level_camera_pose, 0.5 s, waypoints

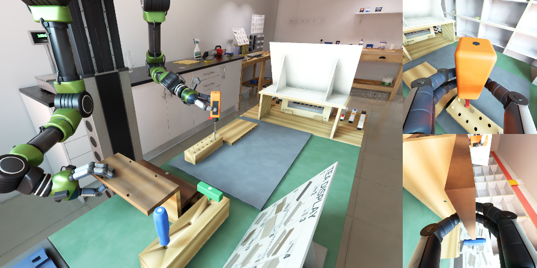R -270 391 487, 95 -1 31, -1 -100 0, 8, tips 0 -13 144, 12 12 146, -12 12 146. L 55 319 868, 91 40 -10, -11 -1 -99, 35, tips 0 27 145, 12 -25 145, -12 -25 145. Base. Camera 534, -1 46 89, 100 1 0
R432598372595499531499400500008t500500500i500500500m500500500 L514580467591540490489499401035t500500500i500500500m500500500 B500500500

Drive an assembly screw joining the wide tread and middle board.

R432598372595500531500400500000t500536475i500465478m500465478 L513567466591541489489499401020t500458478i500534485m500535484
